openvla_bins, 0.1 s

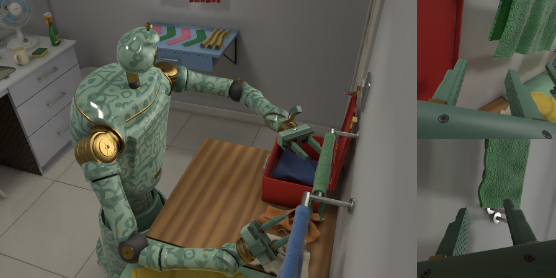R 213 232 1001, 75 -55 -36, -57 -82 8, 43. L 329 47 1181, 40 55 -73, -91 27 -30, 49. Base. Camera 1026, -4 -79 -61

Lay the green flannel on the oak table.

132 126 126 128 128 128 99 129 129 124 128 128 128 110 128 128 128
